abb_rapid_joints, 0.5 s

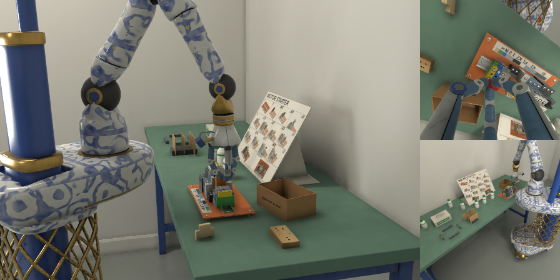R joints 55 25 -3 128 4 26 -117, 253 -302 114, 2 -1 -100, 58 82 0, 8, tips 0 -12 147, 10 6 147, -10 6 147. Torso joints 547. Base. Camera -665 -1111 516, 71 67 -24, 68 -73 -2
MoveAbsJ [54.8,24.9,-3.4,128.0,4.4,26.2,-116.6], vmax, fine, tool0;
g_MoveTo 7.6;
Set_thumb [0.0,-11.6,147.0];
Set_index [10.4,5.7,147.0];
Set_middle [-10.5,5.7,147.0];
Set_torso [546.6];
Set_base [0.0,0.0,0.0];

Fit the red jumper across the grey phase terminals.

MoveAbsJ [52.5,25.3,-3.3,129.3,4.4,24.8,-114.4], vmax, fine, tool0;
g_MoveTo 0.0;
Set_thumb [0.0,-9.2,145.9];
Set_index [3.6,3.8,143.7];
Set_middle [-3.7,3.7,143.7];
Set_base [-0.1,0.2,0.0];
